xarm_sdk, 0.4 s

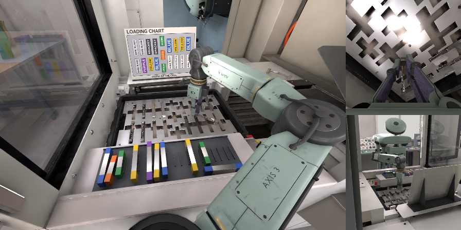R 733 -182 124, 0 0 -100, 77 -64 0, 13. Base. Head -8 41. Camera 239 -11 542, 75 -10 -66, -14 -99 0
arm.set_servo_cartesian([732.7, -182.3, 123.9, -179.7, -0.1, 50.4])
arm.set_gripper_position(94)
base.move(0.0, 0.0, 0.0)
head.move(-7.8, 41.1)

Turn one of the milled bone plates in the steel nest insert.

arm.set_servo_cartesian([751.6, -193.9, 120.6, -179.9, -0.3, 18.8])
arm.set_gripper_position(3)
base.move(-0.1, -0.1, 0.0)
